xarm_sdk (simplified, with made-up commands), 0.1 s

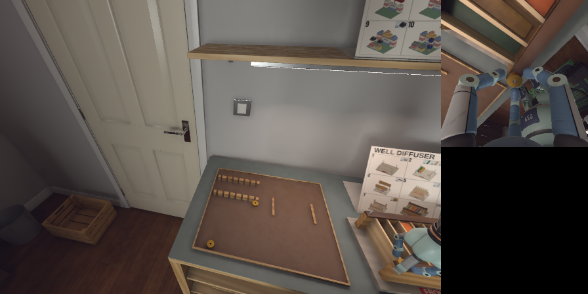R 376 -249 988, -1 1 -100, -99 -13 1, 38, tips 0 -27 146, 24 12 146, -23 15 147. Base. Camera 55 229 1573, 78 18 -60, 22 -98 0
arm.set_servo_cartesian([376.2, -249.2, 988.2, 179.6, 0.4, -82.4])
arm.set_gripper_position(227)
arm.move_thumb(0.0, -26.9, 146.3)
arm.move_index(23.8, 12.4, 146.4)
arm.move_middle(-23.1, 14.6, 146.6)
base.move(0.0, 0.0, 0.0)

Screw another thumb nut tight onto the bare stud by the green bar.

arm.set_servo_cartesian([376.2, -249.3, 996.6, 179.6, 0.4, -82.4])
arm.move_thumb(0.0, -27.3, 146.1)
arm.move_index(23.7, 12.8, 146.5)
arm.move_middle(-23.1, 14.3, 146.8)
